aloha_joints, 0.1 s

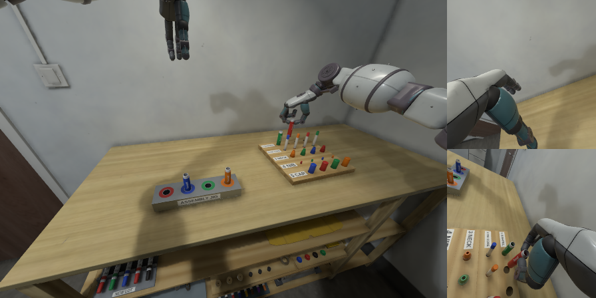R joints -40 109 82 63 121 -76 -55, 773 -655 975, -1 0 -100, 70 71 0, 7, tips 24 37 133, 27 74 135, 9 55 82. L joints 148 6 -71 69 70 -100 58, 819 -144 1276, 0 0 -100, -100 0 0, 119, tips 22 14 152, 30 -130 154, 6 -130 154. Torso joints 288. Base. Camera 258 -38 1261, 78 -35 -52, -41 -91 0
[2.584, 0.109, -1.234, 1.197, 1.216, -1.753, 1.013, 1.00, 0.022, 0.014, 0.152, 0.030, -0.130, 0.154, 0.006, -0.130, 0.154, -0.690, 1.898, 1.435, 1.102, 2.118, -1.325, -0.964, 0.06, 0.024, 0.037, 0.133, 0.027, 0.074, 0.135, 0.009, 0.055, 0.082, 0.288, 0.000, 0.000, 0.000]

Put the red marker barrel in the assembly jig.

[2.583, 0.109, -1.235, 1.198, 1.215, -1.753, 1.013, 1.00, 0.022, 0.014, 0.152, 0.030, -0.130, 0.154, 0.006, -0.130, 0.154, -0.662, 1.897, 1.499, 1.167, 2.062, -1.365, -0.858, 0.00, 0.025, 0.040, 0.132, 0.028, 0.070, 0.134, 0.009, 0.055, 0.082, 0.289, 0.000, 0.000, 0.000]
